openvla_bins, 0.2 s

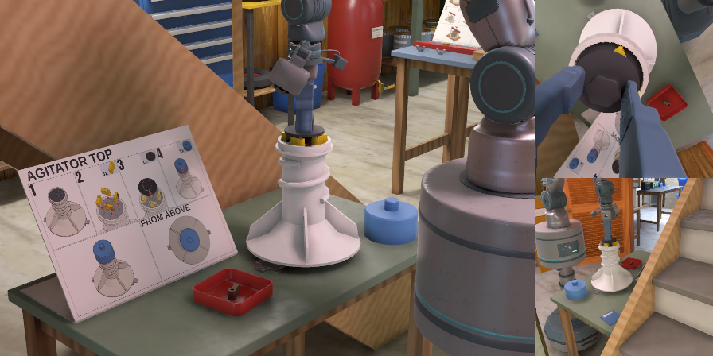R 75 -107 1750, 0 94 34, -9 34 -94, 47. Base. Camera 778, 0 -94 -34

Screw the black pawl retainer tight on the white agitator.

136 127 130 127 44 98 133 128 128 128
